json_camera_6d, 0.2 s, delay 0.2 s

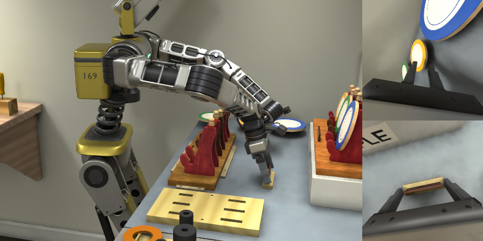R 278 164 1451, 33 92 22, -25 31 -92, 104. L 306 11 1849, -13 21 97, 7 98 -20, 29. Base. Camera 640, 0 -95 -31
{"right": {"position": [0.278, 0.164, 1.451], "rotation": [0.911, -0.244, -0.331, -0.252, 0.305, -0.918], "gripper": 0.104}, "left": {"position": [0.306, 0.011, 1.849], "rotation": [0.990, -0.043, 0.137, 0.071, 0.977, -0.203], "gripper": 0.029}, "base": [0.000, 0.000, 0.000]}

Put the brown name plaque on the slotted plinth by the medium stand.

{"right": {"position": [0.278, 0.163, 1.451], "rotation": [0.911, -0.247, -0.329, -0.252, 0.297, -0.921], "gripper": 0.078}, "left": {"position": [0.306, 0.011, 1.849], "rotation": [0.990, -0.043, 0.138, 0.070, 0.977, -0.203], "gripper": 0.029}, "base": [0.000, 0.000, 0.000]}
